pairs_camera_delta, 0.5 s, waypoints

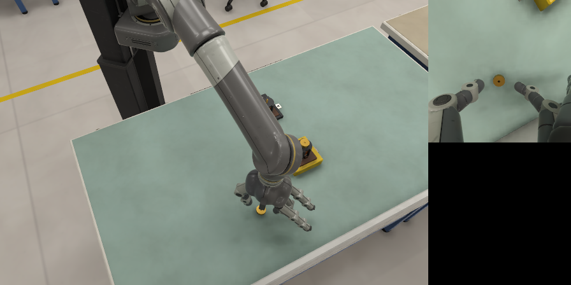R 136 173 914, 2 54 84, 95 26 -19, 59, tips 0 -43 176, 30 124 157, 0 40 178, -30 125 156. Base. Camera 912, -3 -55 -84

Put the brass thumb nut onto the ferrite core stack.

position x=-1 y=+7 z=+10 rotation rx=-0.1 ry=+0.2 rz=+0.1 grip=-14 thumb thumb_x=+0 thumb_y=+9 thumb_z=+0 middle middle_x=+0 middle_y=-8 middle_z=+0 ring ring_x=+0 ring_y=+1 ring_z=-1
